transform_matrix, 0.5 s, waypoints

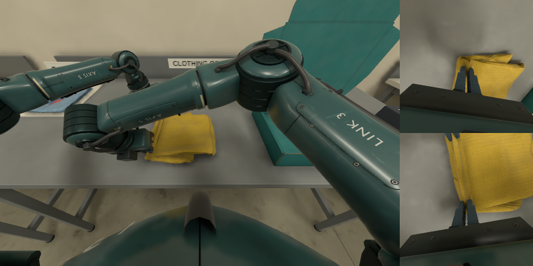R 380 165 35, 45 -13 -88, 1 -99 15, 6. L 548 164 36, 0 -27 -96, 0 -96 27, 6. Base. Head 0 45. Camera 110 0 380, 71 0 -71, 0 -100 0
right matrix: 0.894 0.009 0.447 0.380 0.074 -0.989 -0.129 0.165 0.441 0.149 -0.885 0.035; gripper: 0.006
left matrix: 1.000 -0.004 0.002 0.548 -0.003 -0.962 -0.273 0.164 0.003 0.273 -0.962 0.036; gripper: 0.006
base: 0.000 0.000 0.000
head: -0.001 0.787

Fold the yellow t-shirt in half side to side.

right matrix: 0.895 0.009 0.445 0.380 0.075 -0.989 -0.130 0.167 0.439 0.150 -0.886 0.035; gripper: 0.034
left matrix: 1.000 -0.004 0.002 0.550 -0.003 -0.962 -0.272 0.167 0.004 0.272 -0.962 0.036; gripper: 0.022
